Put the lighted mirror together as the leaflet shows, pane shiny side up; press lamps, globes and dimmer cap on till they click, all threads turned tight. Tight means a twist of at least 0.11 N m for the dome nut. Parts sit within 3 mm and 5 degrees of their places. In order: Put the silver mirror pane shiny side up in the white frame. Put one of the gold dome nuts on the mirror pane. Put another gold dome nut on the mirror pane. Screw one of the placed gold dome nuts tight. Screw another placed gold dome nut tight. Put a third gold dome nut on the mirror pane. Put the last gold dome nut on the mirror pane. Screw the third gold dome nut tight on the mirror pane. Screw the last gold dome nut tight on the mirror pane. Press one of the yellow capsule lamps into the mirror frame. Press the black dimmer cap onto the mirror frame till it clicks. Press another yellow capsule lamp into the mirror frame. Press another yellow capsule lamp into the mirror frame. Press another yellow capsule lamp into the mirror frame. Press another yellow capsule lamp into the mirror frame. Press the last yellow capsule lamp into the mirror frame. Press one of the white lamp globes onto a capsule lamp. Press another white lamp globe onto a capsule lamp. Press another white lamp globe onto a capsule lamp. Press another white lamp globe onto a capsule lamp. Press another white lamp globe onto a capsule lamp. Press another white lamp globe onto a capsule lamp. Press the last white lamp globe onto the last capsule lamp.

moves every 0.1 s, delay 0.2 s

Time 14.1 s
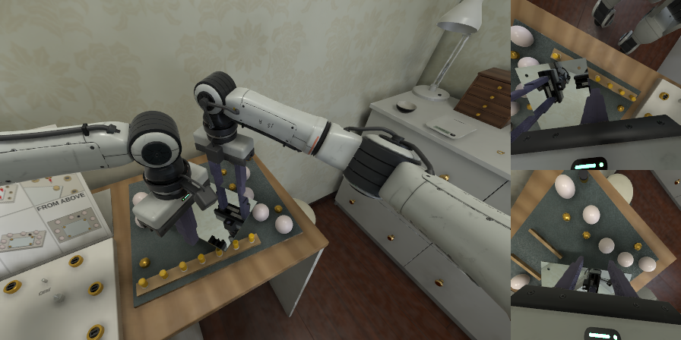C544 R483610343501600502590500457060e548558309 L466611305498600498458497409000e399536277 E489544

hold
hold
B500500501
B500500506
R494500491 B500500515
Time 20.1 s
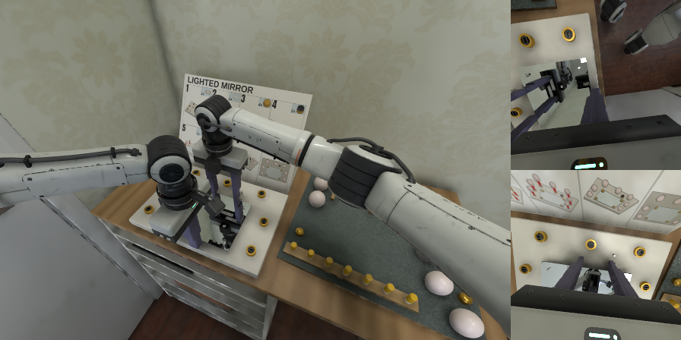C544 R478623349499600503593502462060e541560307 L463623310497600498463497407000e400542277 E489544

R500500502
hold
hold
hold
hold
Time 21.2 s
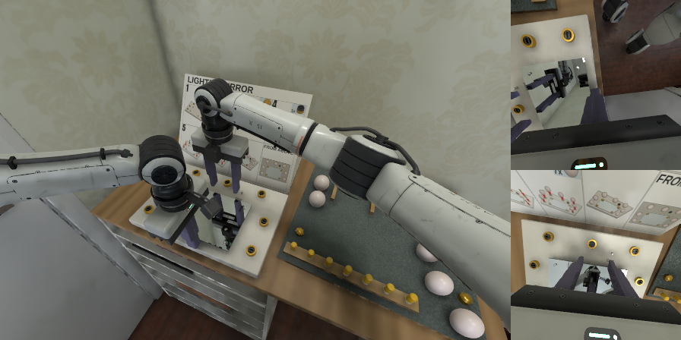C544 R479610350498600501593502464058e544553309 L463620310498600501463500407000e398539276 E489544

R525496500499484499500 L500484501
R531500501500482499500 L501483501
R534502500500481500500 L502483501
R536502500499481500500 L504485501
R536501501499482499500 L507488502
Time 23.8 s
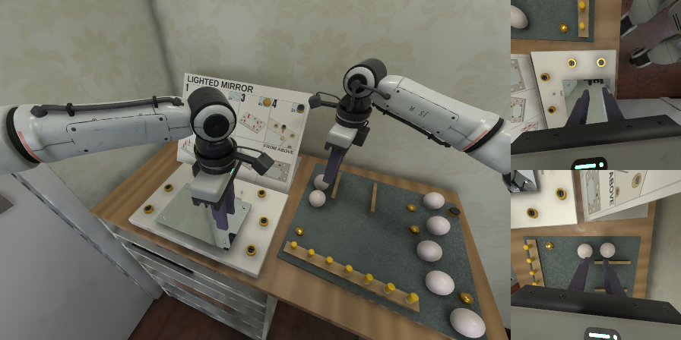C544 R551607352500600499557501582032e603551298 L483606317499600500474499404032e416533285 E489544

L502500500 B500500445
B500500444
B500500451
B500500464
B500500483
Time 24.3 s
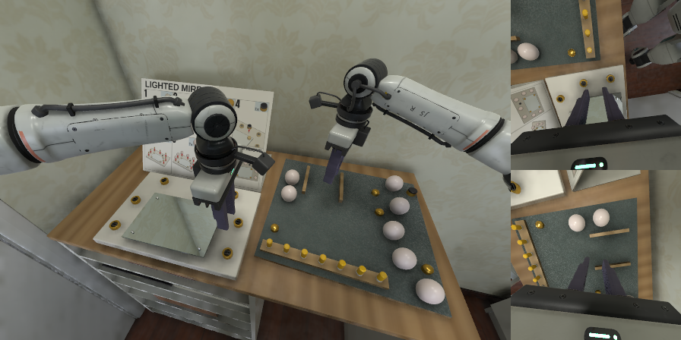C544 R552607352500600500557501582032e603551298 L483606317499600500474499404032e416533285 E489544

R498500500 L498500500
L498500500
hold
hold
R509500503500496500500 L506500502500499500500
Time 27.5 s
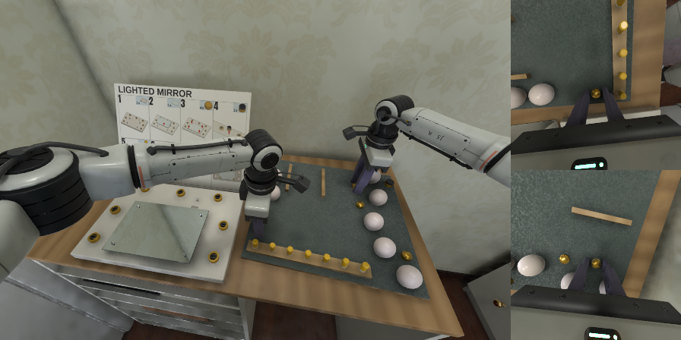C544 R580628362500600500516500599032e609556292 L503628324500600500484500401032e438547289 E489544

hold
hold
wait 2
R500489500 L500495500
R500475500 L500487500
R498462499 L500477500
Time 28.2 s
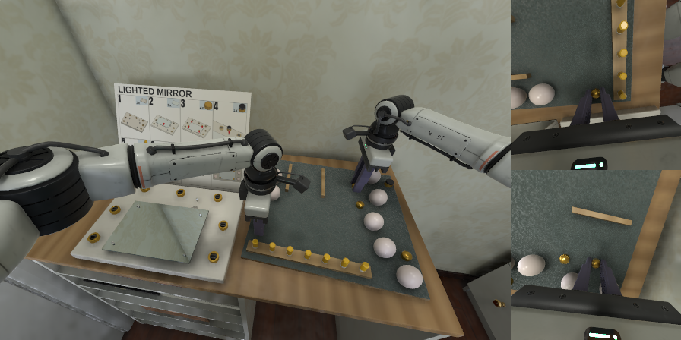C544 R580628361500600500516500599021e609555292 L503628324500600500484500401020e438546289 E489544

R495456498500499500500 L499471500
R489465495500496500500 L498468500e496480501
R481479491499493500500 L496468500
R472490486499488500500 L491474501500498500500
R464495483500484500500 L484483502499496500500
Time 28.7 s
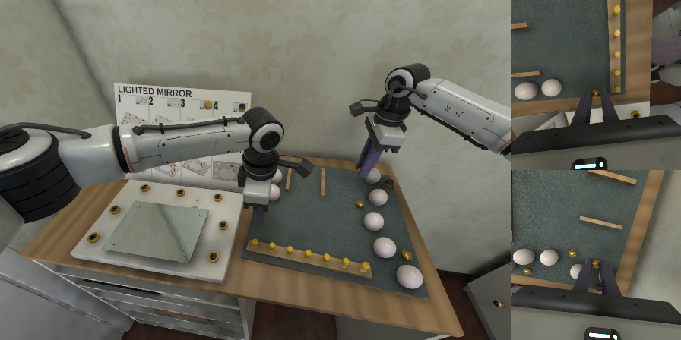C544 R577609360500600501513499599021e610549293 L502615324500600500484500401020e436539289 E489544

R459499480499482500500 L477491504499493500500
R457500479499482500500 L473495504500490500500
R457500478499482501500 L469498504500489500500
R456499478499482501500 L465498505500490501500
R456498479500482500500 L464499506499490501500
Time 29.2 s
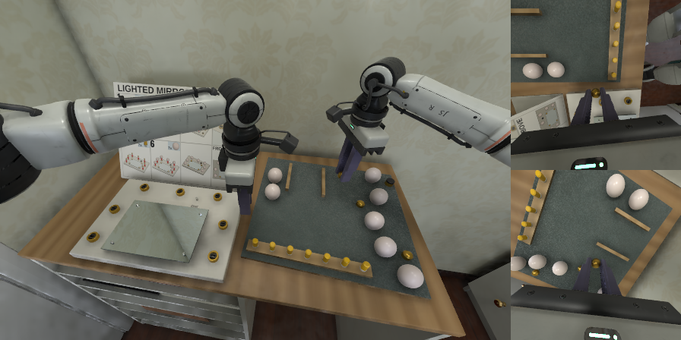C544 R555606349500600500481500598021e606550296 L491606326501600500497500400020e424534287 E489544

R456498479500482500500 L465499506500489500500e475496492
R457499479499482501500 L465499505500489500500
R457499479499482501500 L464499505500490500500
R457499479500482500500 L464499505500490500500
R456499479500482500500 L465498505500489501500
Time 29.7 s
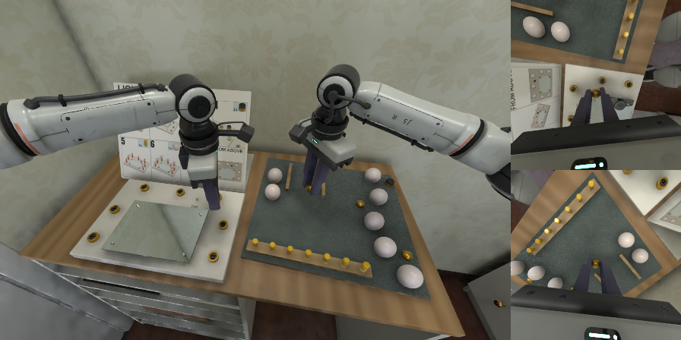C544 R531606338500600500448500585021e594552303 L471606329500600500517500402020e410534283 E489544

R456499479500482501500 L465498505500489501500
R457499479500482501500e468492512 L465499506500489500500
R457499479500482500500e469487511 L464499506500490500500
R456498479500482500500e464493509 L464499505500490500500
R456499479500482501500e461496507 L465499505500489501500
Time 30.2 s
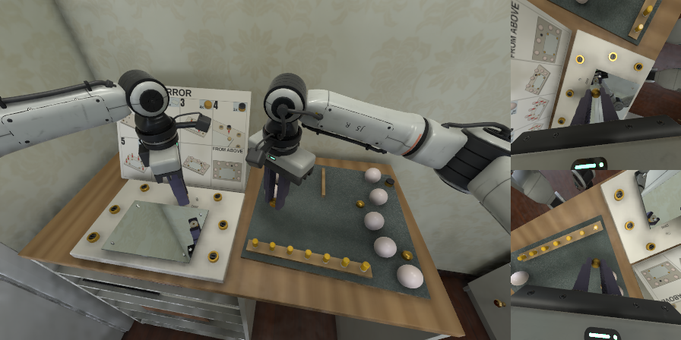C544 R506605326500600500422500562021e577550310 L451605332501600500537500407020e398534277 E489544

R457499479500482501500e461498504 L465498506500489501500e488497490
R457499479500482501500 L464498506500490500500e488496491
R456498478500482501500 L465499505500490500500
R456499479500482500500 L470501504500489500500
R458499480500482500500 L476502504500489500500
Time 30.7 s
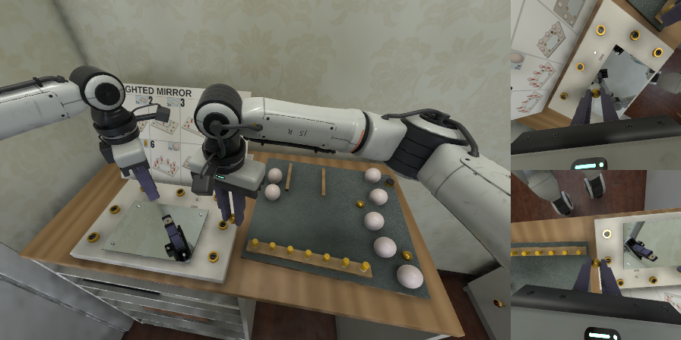C544 R482605314500600500405500531021e554549311 L431605335500600500555499417020e391534271 E489544

R465500483500482501500 L480508503500493501500
R473503486500484501500 L484514502
R479513489500490501500 L489519502
R482523491 L494521501501499500500
R489526495 L498519500
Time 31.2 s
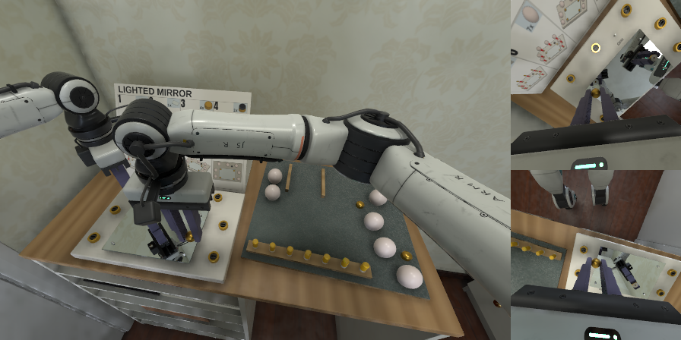C544 R463606304500600499400500500021e536548308 L420609337500600499565500424020e389537269 E489544

R496522498 L500514500
R500513500 L501507500
hold
hold
hold
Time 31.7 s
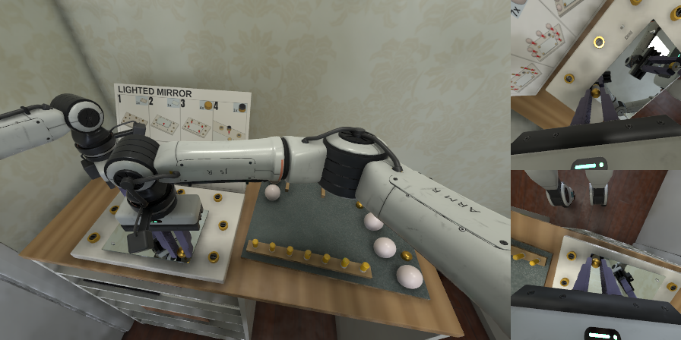C544 R459617302500600499400500498021e534552306 L418617337500600500566500425020e388540268 E489544

hold
R500503500 L500503500
R500506500501500499500 L501506500499500500500
R500507500 L501507500
R500506500500500500500 L500505500
L500504500
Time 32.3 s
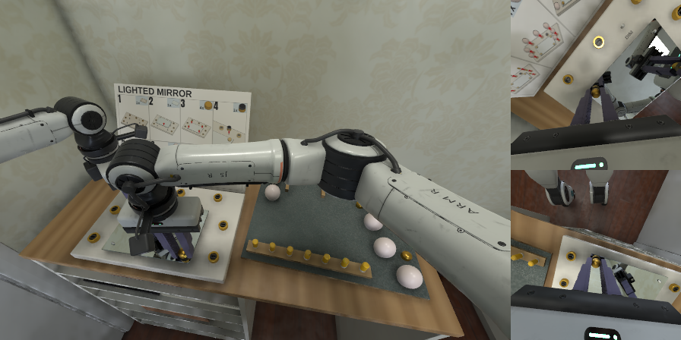C544 R459619303500600500400500499021e534553306 L419619337500600499566500425020e389541269 E489544

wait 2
R500502500
R500502500500497500500 L500502501500503499500
R500502500500481500500 L500502501500518499500e500498500
R500502500499463500500 L500502501500533500500
R500502500499455500500e500498501 L500502500500540500500
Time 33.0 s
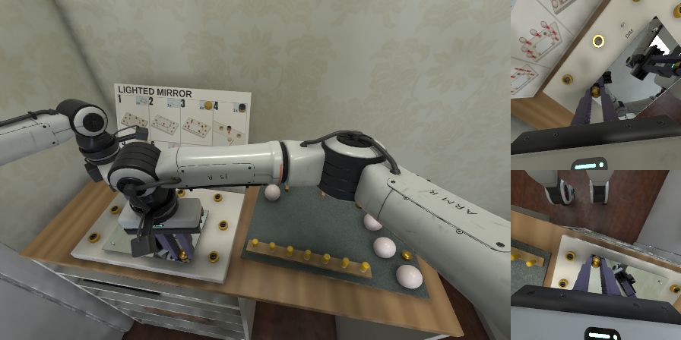C544 R459619303500600501400500493021e534553306 L418619337500600499562499421020e389541269 E489544

R500501500500457500500 L500502500500539500500
R500501500501473500500 L500502500500525500500
R500501501500490500500
hold
hold
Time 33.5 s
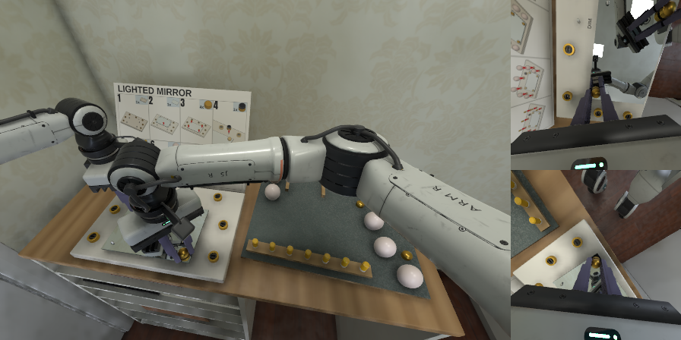C544 R459619303500600500424500436021e534551307 L418619337500600500508500400020e389541269 E489544

R500501500500521500500 L500502500500522500500e501498502
R500501500500542500500 L500502500500543500500
R500501500500550500500 L500502500500550500500
R500501500500551500500 L500502500499551500500
R500501500500551500500e499509497 L500502500499551500500e500499502
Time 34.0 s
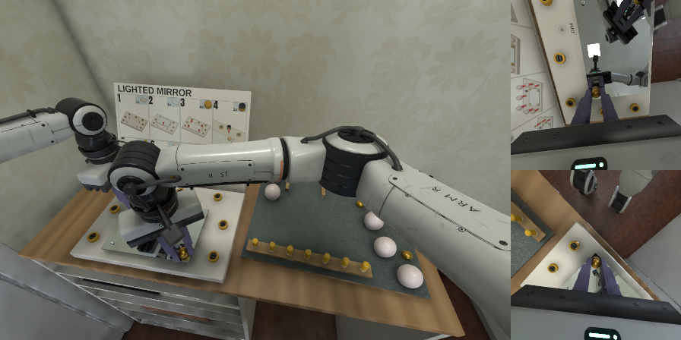C544 R459619303500600500404500470021e534552307 L418619337499600500468500405020e389540269 E489544

R500501500500551500500 L500502500500551500500
R500501500500550500500 L500502500500551500500
R500501500500550500500 L500502500500550500500e499500499
R500501500500550500500 L500502500500550500500
R500501500499550500500 L500502500500551500500
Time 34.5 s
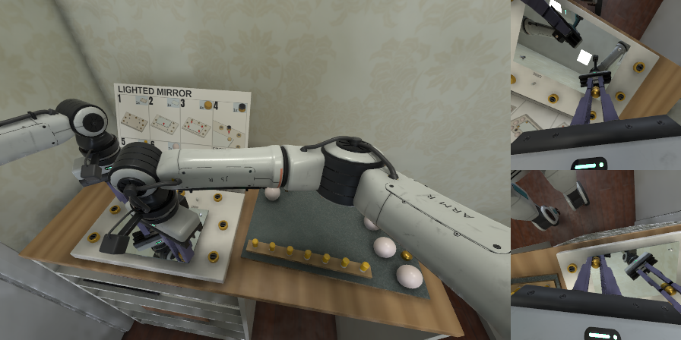C544 R459619303500600500422500562021e534557306 L419619337500600500404500473020e389540269 E489544

R500501500499551500500 L499502500500551500500e499499499
R500501500500551500500 L499502500500551501500
R500501500500550500500 L499502500500551501500
R500501500500550500500e499510495 L499502500500551500500
R500501501500550500500 L499502500500550500500
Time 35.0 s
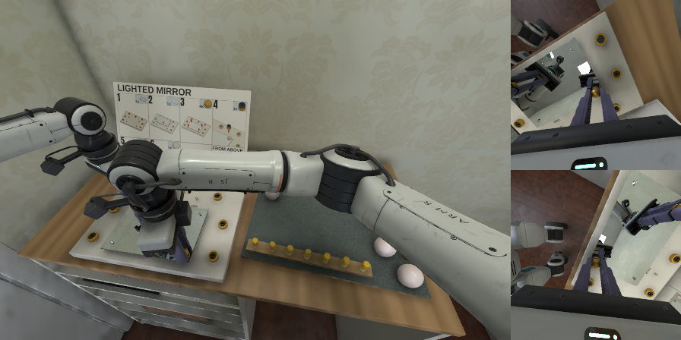C544 R459618303500600500497500600021e534559305 L419618337500600501417499556020e388539269 E489544

R500501501500550500500e500501499 L499502500500550501500
R500501501500551500500 L499502500500550500500
R500501501500551500500 L499502500500551500500
R500501501500550500500e500499501 L499502500501551500500e499499499
R500501501500550500500 L499502500501550500500
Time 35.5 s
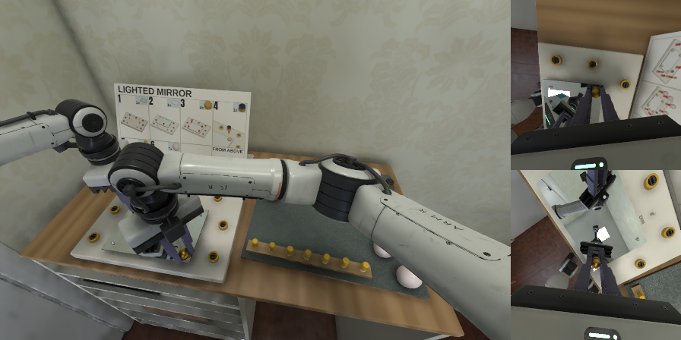C544 R459619303500600500586500551021e533564303 L419619337501600500509500600020e388541269 E489544

R500501501500551500500e500501500 L499502501501550500500
R500501501500551500500e501496502 L499502501501550500500
R500501501500550500500 L499502501501550500500
R500501501500550500500 L499502501500551500500
R500501501500550500500 L499502501500551500500e501499501
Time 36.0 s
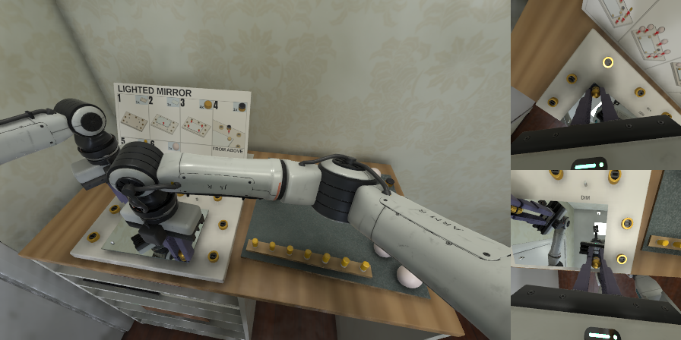C544 R459619303500600500594500467021e533562303 L419619337501600500582500557020e388541269 E489544

R500501501500547500500 L500502501501547500500
R500501501500529500500 L500502501501529500500
R500501501500510500500
hold
hold
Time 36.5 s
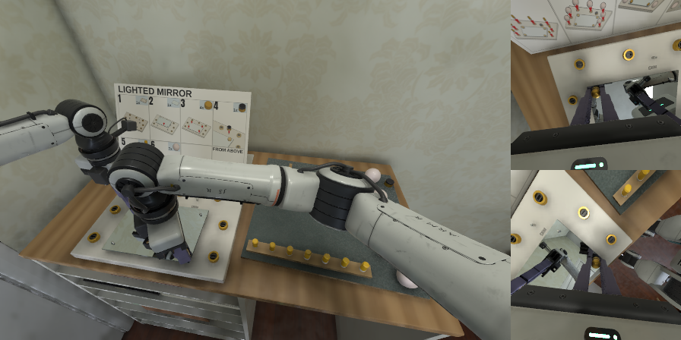C544 R459619303500600500540500408021e533566302 L419619337500600500598500478020e389541269 E489544

R500501501500500500510 L500501501500500500510
R500500501500500500508 L500501501500500500509
hold
L500500500
hold
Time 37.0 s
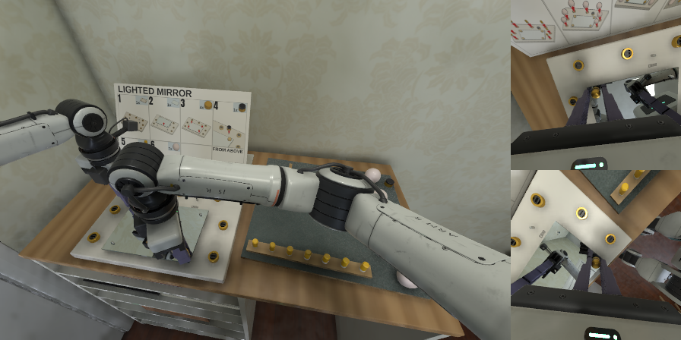C544 R459619303500600500539500408031e533566301 L419619337500600500597500476030e389541269 E489544

R500500499
hold
hold
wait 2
R500500500500477500500 L500500500500477499500
R500500500500454500500 L500500500500454499500e500498501
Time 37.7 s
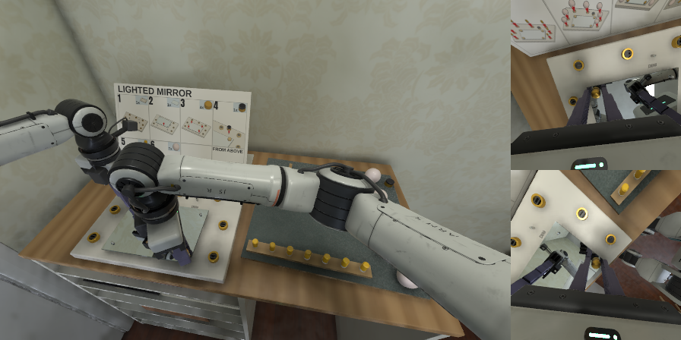C544 R459619303500600500539500408029e533566301 L419619337500600500597500477029e389541269 E489544

R500500500500447500500 L499501500500447500500
R500500500500447500500 L500500501500447500500
R500500500500447500500 L500500500500446500500
R500500500500446500500 L500500500500446500500e501498502
R500500500500446500500 L500500500500447500500
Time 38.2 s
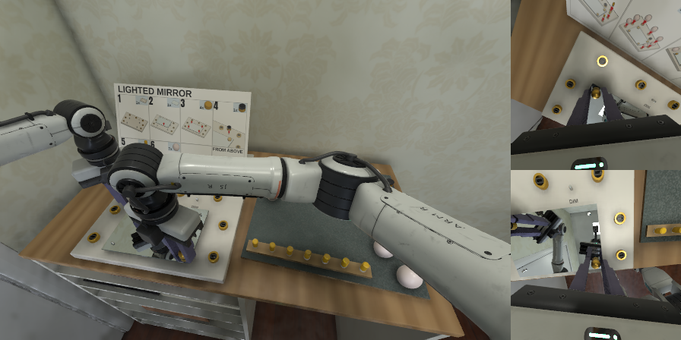C544 R459620302500600500598500479029e533561304 L419619337501600501575499567029e388541268 E489544

R500500500499446500500e501495502 L501500500500447500500
R499500500499447500500 L500500500499446500500
R499500500500447501500 L500500500500446500500e500498500
R500500500500446501500 L500500500500447500500
R501499500500446500500 L500500500500447500500
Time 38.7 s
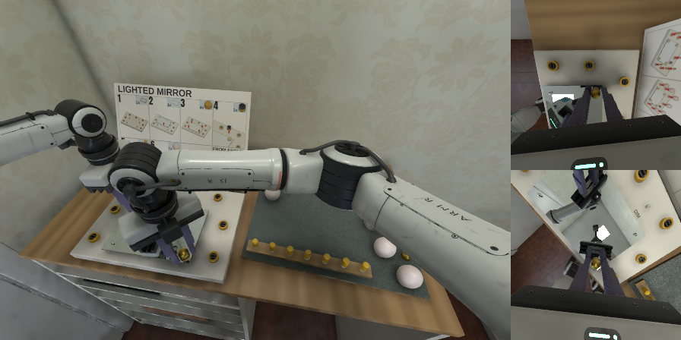C544 R459619302500600500569500573029e534556305 L419619337500600501482499598029e388540268 E489544

R500500500500447500500 L500500500500446500500e501499501
R500500500500447500500 L500500500500446500500
R500500500500446500500 L500500500500446500500
R500500500500446500500 L500501500500447500500e501499501
R500500500500447500500 L500500500500447500500
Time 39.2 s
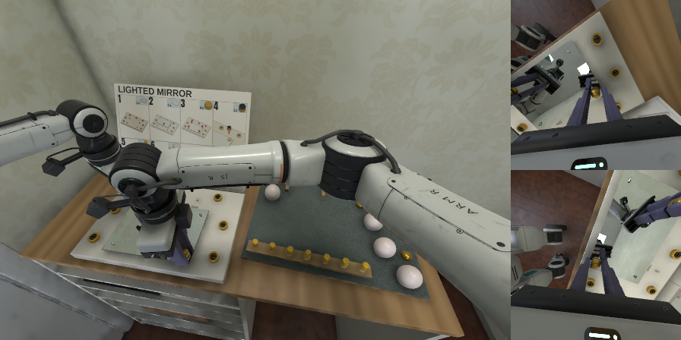C544 R459620302500600500473500596029e534552306 L419619337499600501406499535029e389541269 E489544

R500500500500447500500 L500499500500446499500
R500500500500446500500 L500500500500446499500e500498500
R500500500500446500500 L499500500500447500500
R500500500500447499500 L500500500500447500500
R500500500500447499500e500498500 L500500499500446500500
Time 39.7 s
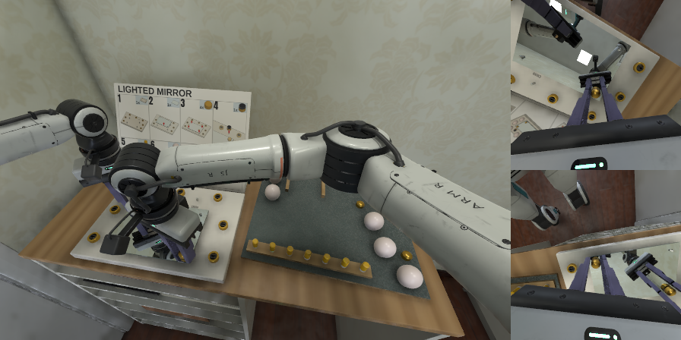C544 R459619302500600500407500536029e534550307 L419619337499600500416499446029e389540269 E489544

R500500500500446500500 L500500499500446500500
R500500500500446500500 L500500500500447500500e500498500
R500500501500447500500 L500500500500447500500
R500500500500447500500 L500500500500446500500
R500500500500446500500 L500500500500446499500e499500499
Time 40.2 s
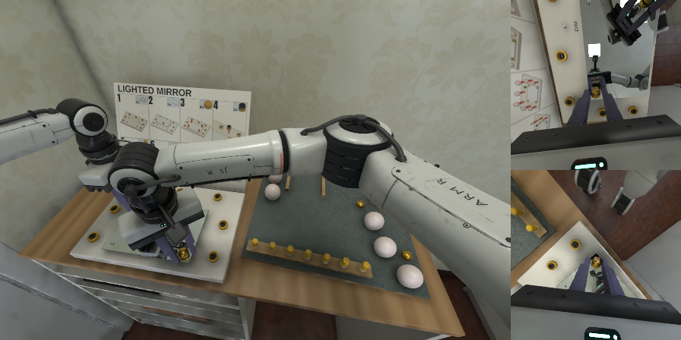C544 R459619303500600500421500439029e534547307 L419619337499600499502499400029e389540269 E489544

R500500500500450499500 L500500500500450500500
R500500500500469499500 L500500500500469500500
hold
hold
R500499500500500500483 L500500500500500500483
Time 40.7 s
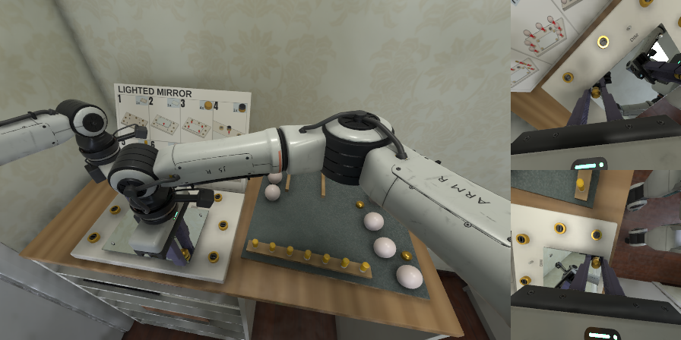C544 R459620303501600500488500401029e533546307 L419619337501600499573499432029e389541269 E489544

hold
R500500500
hold
hold
hold
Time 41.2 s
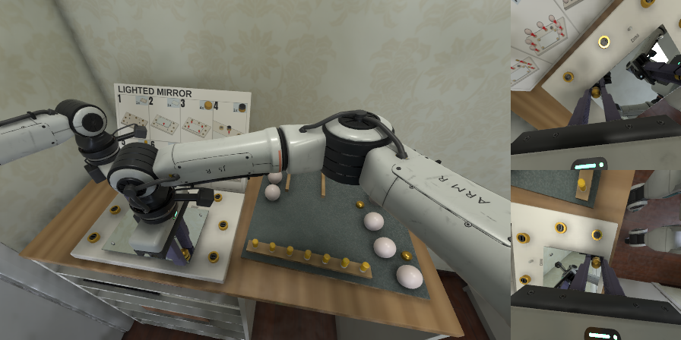C544 R459619302501600500488500401021e533546307 L419619337501600499573499432021e389541269 E489544

hold
hold
R500500501500523500500 L500500500500523500500
R500500501500546500500 L500500500500546500500e500498500
R500500501500553500500 L500500500500553500500
R500500501500554500500 L500500500500553500500
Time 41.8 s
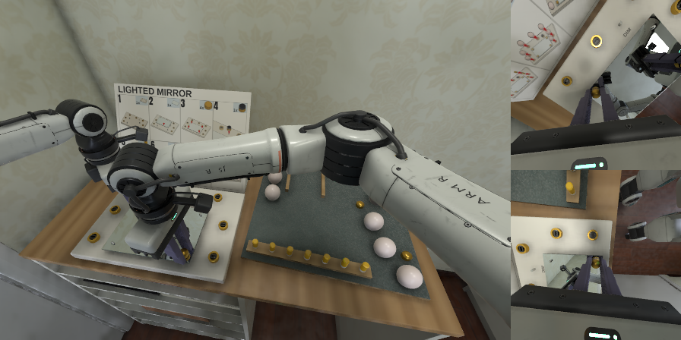C544 R459619302501600500464500407021e533546307 L419619337500600499554499416021e389541269 E489544

R500500500501554500500 L500500500500554500500e501499501
R500500500501554500500e501506499 L500500500500554500500
R500500500500553500500 L500500500500553500500
R500500500500553500500 L500500500500553500500e500499500
R500500500500554500500 L500500500500554500500
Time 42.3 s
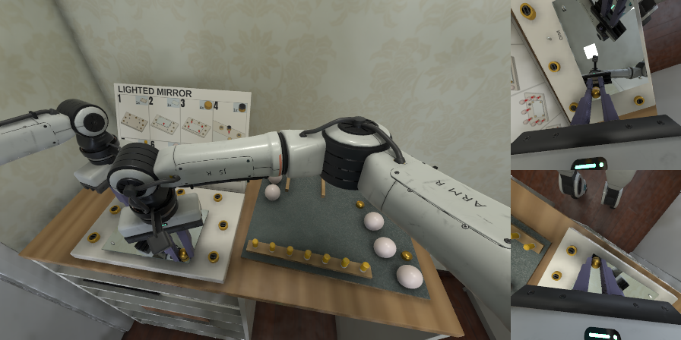C544 R459619303500600500402500482021e533548307 L419619337500600499456499410021e389540269 E489544

R500500500500554500500 L500500500500554500500
R500500500500554500500 L500500500500554500500
R500500500500553500500e501508499 L500500500500554500500e498498500
R500500500500553500500 L500500500500553500500
R500500500500554500500 L499500500500553500500
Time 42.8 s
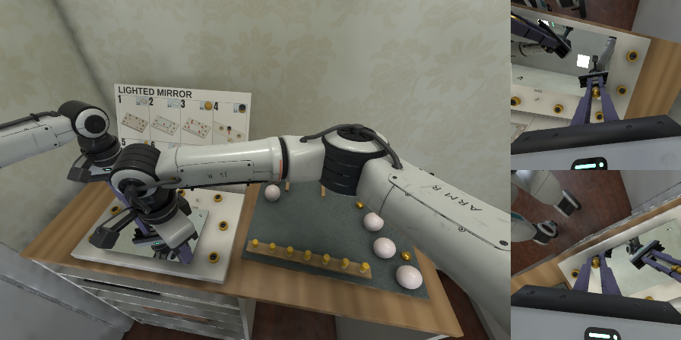C544 R459620302500600500442501581021e534552307 L419620337499600500400499502021e389541269 E489544

R500500500500554500500 L499500500500554500500
R500500500500554500500 L499500500500554500500e499498499
R500500501500553500500 L499500500500553500500
R500500501500553500500 L499500500500553500500
R500500501500554500500 L499500500500554500500
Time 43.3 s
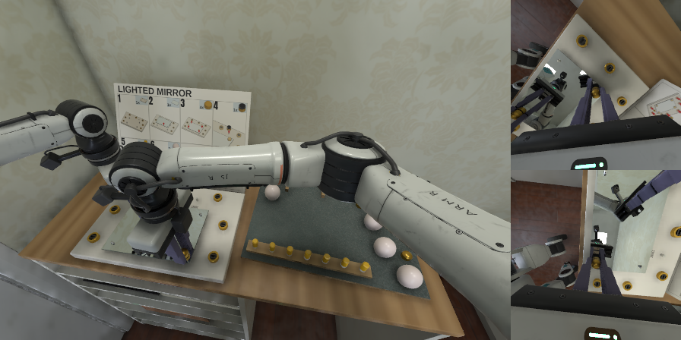C544 R459619302500600500540501592021e534555306 L419619337500600501449499586021e388541269 E489544

R500500501500554500500e499510497 L499500500500554500500e499498501
R500500501500554500500 L499500500500553500500
R500500501500554500500 L499500500500553500500
R500500501500553500500 L499500500500554500500
R500500501500553499500 L499500501501554500500e499498499
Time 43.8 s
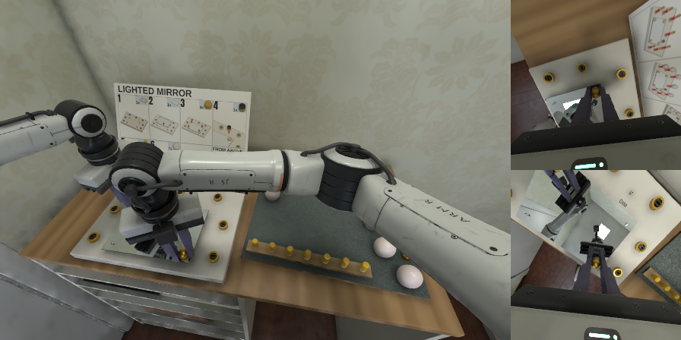C544 R459619302499600500599501513021e534559305 L419619337501600500548499588021e388541269 E489544

R500500501500554499500 L500500501501553500500
R500500501500554500500 L500500501500553500500
R500500501500553500500 L500500501500554500500
R500500501500550500510 L500500500501550500510e500498501
R500500501500531499508 L500500500501531500508
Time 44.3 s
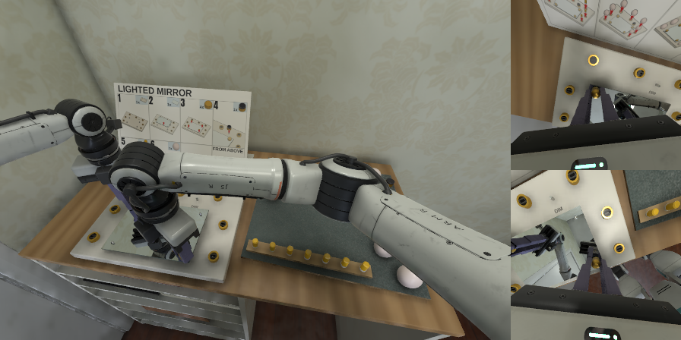C544 R459619303500600500570500429021e534563303 L419619337501600499599499515021e389541269 E489544

R500500501500510499500
hold
R500500501500500500500 L500500501500500500500
hold
L500500500
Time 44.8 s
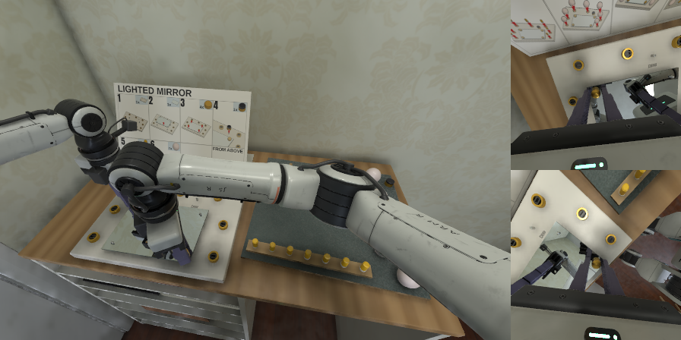C544 R459619303500600500539500408029e533565302 L419619337501600500597499477029e389540269 E489544

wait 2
R500500499500477500500 L500500500500477500500
R500500499500454500500 L500500500500454500500
R500500500500447501500 L500500500500447500500e500500500
R500500500500447500500e502493503 L500500500500447500500
R500500500500446500500 L500500500500446500500e499498499
